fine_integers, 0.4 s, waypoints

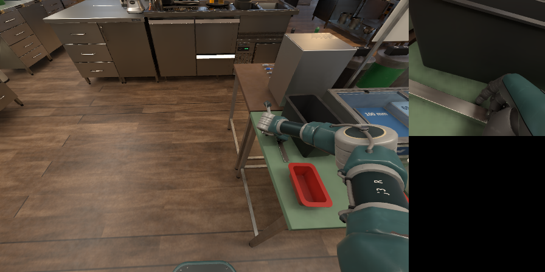R 679 -388 15, 40 -4 -91, -5 -100 2, 39, tips 16 9 124, 15 84 126, 6 43 74, -10 40 66, -22 39 60. Base. Head -2 49. Camera 132 -7 643, 66 -2 -75, -3 -100 0
67898,-38769,1537,30467,-757,6424,3948,1553,933,12438,1521,8434,12585,637,4329,7436,-1022,3993,6586,-2173,3879,5966,0,0,0,-285,8502

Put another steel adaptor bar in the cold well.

67915,-38757,1626,30450,-751,6417,3223,1558,1528,12440,1523,7959,12586,636,4330,7446,-1027,3990,6577,-2148,3874,5969,2,-12,-3,-287,8502
